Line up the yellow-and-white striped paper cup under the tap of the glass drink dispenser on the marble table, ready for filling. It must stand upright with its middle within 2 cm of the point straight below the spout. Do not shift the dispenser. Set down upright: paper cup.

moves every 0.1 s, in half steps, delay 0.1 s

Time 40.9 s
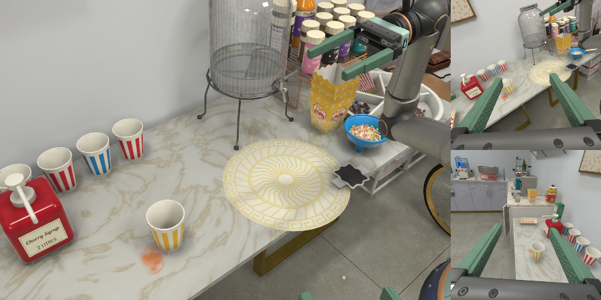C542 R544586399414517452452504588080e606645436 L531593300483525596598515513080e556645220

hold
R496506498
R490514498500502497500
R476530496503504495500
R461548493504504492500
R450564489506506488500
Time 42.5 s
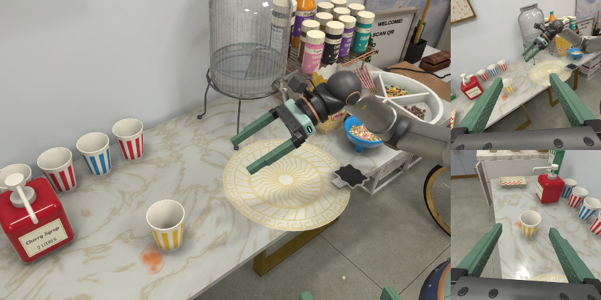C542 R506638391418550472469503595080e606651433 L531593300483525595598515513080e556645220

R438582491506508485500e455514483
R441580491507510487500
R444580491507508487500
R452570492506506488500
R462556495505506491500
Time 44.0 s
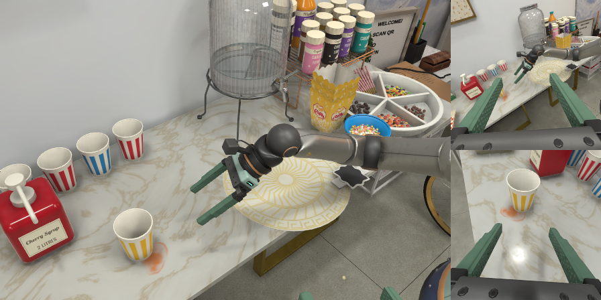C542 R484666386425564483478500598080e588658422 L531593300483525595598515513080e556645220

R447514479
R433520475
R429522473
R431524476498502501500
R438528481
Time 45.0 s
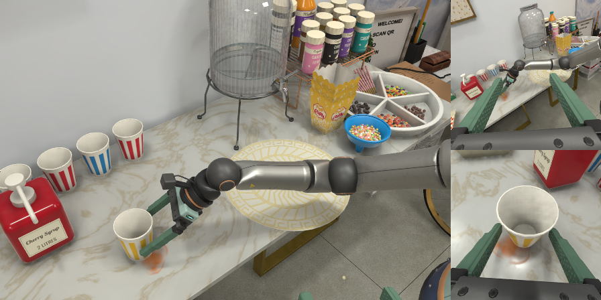C542 R454681376425564483478500598080e567658402 L531593300483525595598515513080e556645220

R478518495500500500497
R485514497
R492508499500500500497
hold
R499500498500500500497
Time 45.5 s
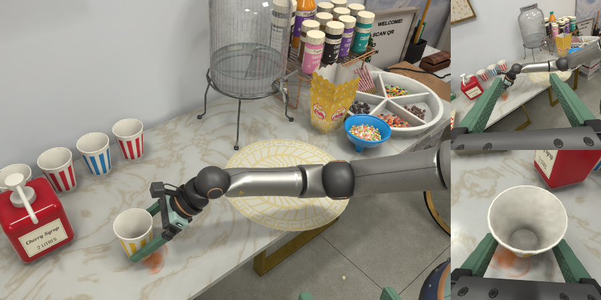C542 R450684375425564483478500598074e564657399 L531593300483525595598515513080e556645220

hold
R500500500500500500497
hold
R501500502500500500497
hold
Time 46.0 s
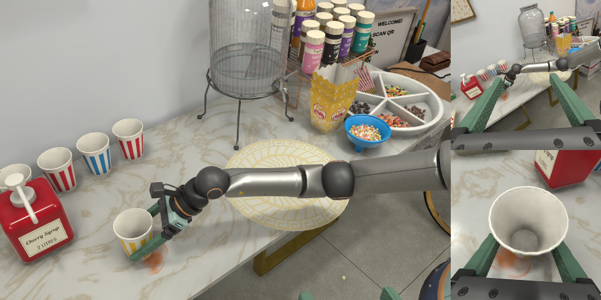C542 R450684375425564483478500598068e564656399 L531593300483525595598515513080e556645220

R500502500
hold
R500496500
R501488502502500499500
R505470503501500502497
R508458506500500500496
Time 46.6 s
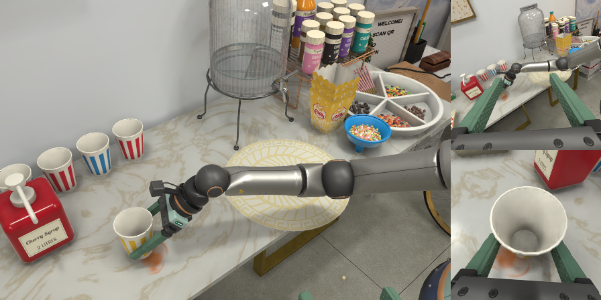C542 R450681376425564483478500598066e564656400 L531593300483525596598515513080e556645220

R509460508500500500509
R509468508500500500497
R507484505500500500496
R501494502500500500509
R500500500500500500509
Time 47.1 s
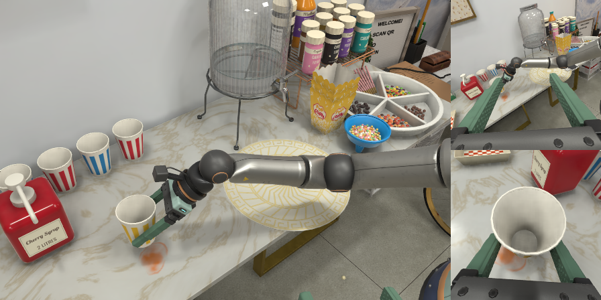C542 R452674377425564483478500598064e564654403 L531593300483525596598515513080e556645220

hold
hold
hold
R506500508500502500500
R515498516500504500500
R532496530500508500500e526516520
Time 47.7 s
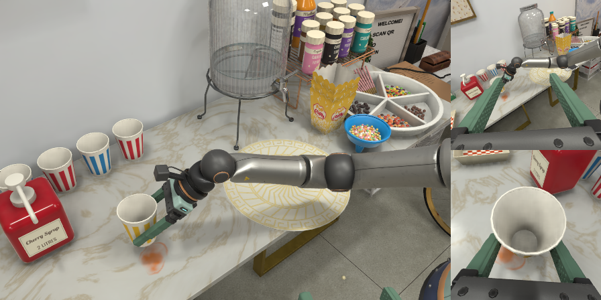C542 R453674378425564484479500598065e565655403 L531593300483525596598515513080e556645220

R549494545500512500500
R562494558500516500500
R569494565500520500500
R575494570499522498500
R576494572500520500500
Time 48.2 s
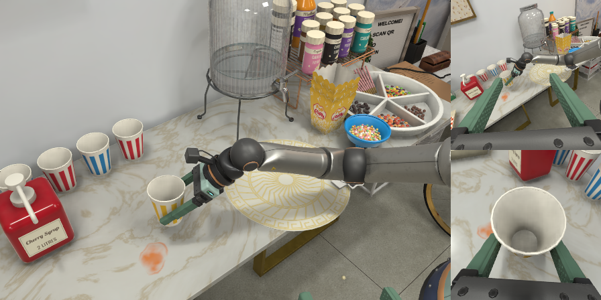C542 R469673393423564495494500600065e577659413 L531593300483525596598515513080e556645220

R574496569502520499500
R575496568502520499500
R577496569500520500500
R576498572500520500500
R575500570499522498500e575486532
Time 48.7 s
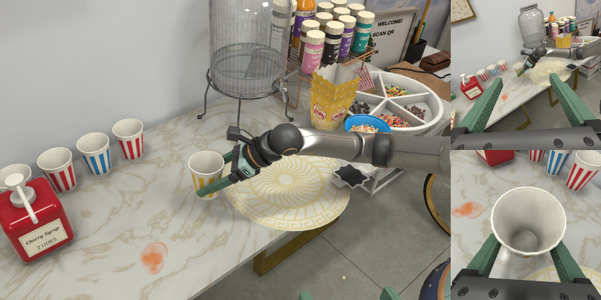C542 R492672414424564511514500599065e601657428 L531593300483525596598515513080e556645220

R574502569499520498500e573488523
R574502569500520500500
R575502570502520499500
R573504574502522499500
R569506575500522500500
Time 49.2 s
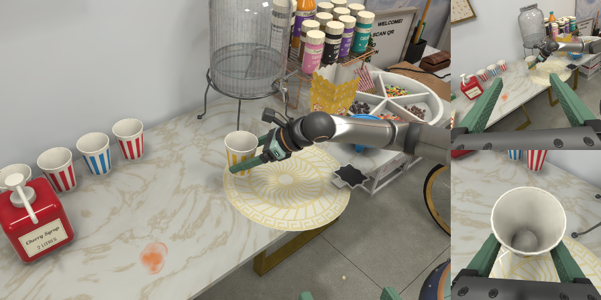C542 R510672431427564524531500595065e618654432 L531593300483525596598515513080e556645220

R566508575500520500500
R562508573500518500500
R549506563500516500500
R536506551500514497500
R523504535500510497500
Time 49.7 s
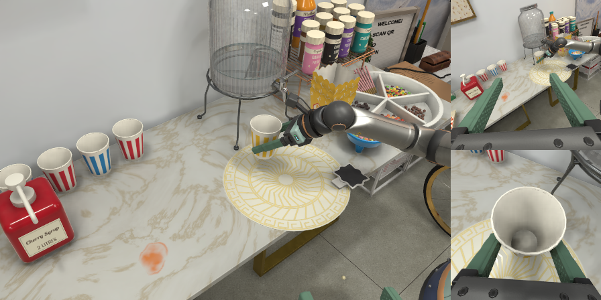C542 R526673450432564535546500589065e633658428 L531593300483525596598515513080e556645220

R513502523500506500500
R506502511
hold
hold
R503502507
R511506517
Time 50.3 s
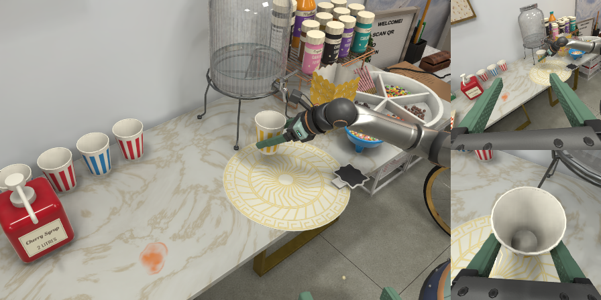C542 R529674454434564538549500587065e635658426 L531593300483525596598515513080e556645220

R518514529
R526518541e525498493
R529520546e526496491
R528520544e524498491
R524520539e518500490
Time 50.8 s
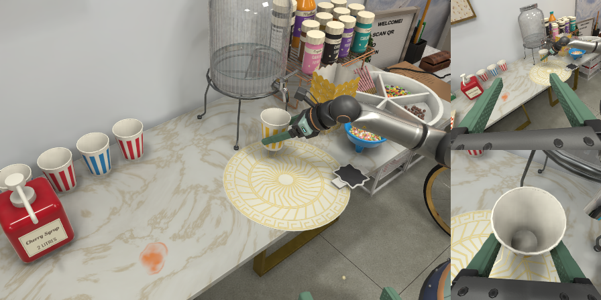C542 R535678463433564538549500587065e641658424 L531593300483525596598515513080e556645220

R522520534e515500493
R519518526
R513516523500502500500
R508514516
R506512511
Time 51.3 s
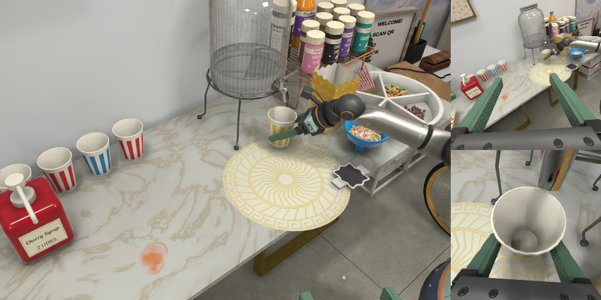C542 R540683472434564538550500587065e644659423 L531593300483525596598515513080e556645220

R504510505
R501508502
hold
hold
R501504502500500500515
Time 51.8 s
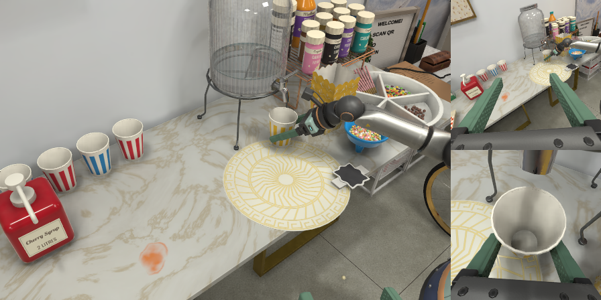C542 R540684473433564538550500587065e644659422 L531593300483525596598515513080e556645220

hold
hold
hold
R502498499
R506496495
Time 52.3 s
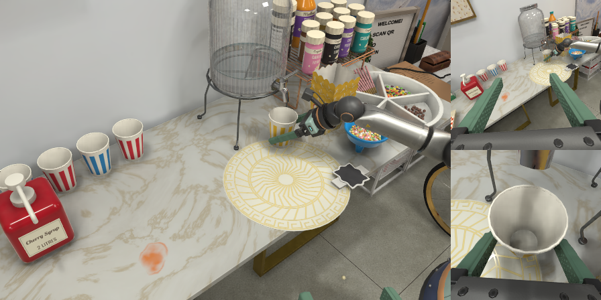C542 R540684473433564538550500587080e644659422 L531593300483525595598515513080e556645220

R515490490500498497500
R529476484
R541460477500500500500
R553448470
R561442464
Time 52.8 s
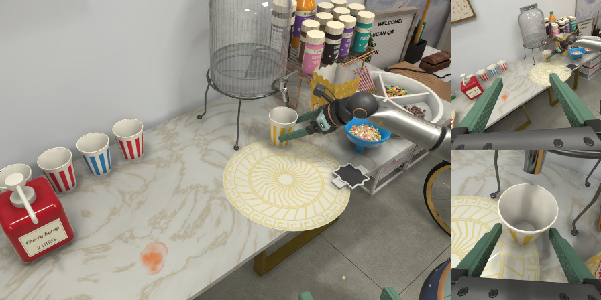C542 R550676468434564538550500587080e652658418 L531593300483525596598515513080e556645220

R559444465e548488474
R554450469
R538464477
R520478486
R511490494
